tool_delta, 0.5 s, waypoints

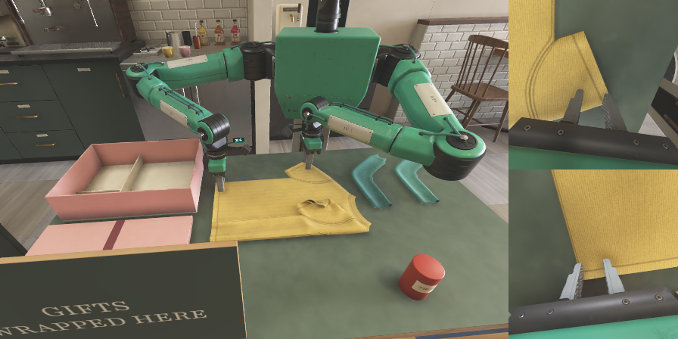R -121 527 612, 0 100 1, 7 1 -100, 32. L 185 525 723, 0 100 1, -6 -1 100, 32. Base. Camera 541, -1 61 79, 100 2 0

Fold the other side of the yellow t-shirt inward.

R500501502500500500492 L500498504500500500492
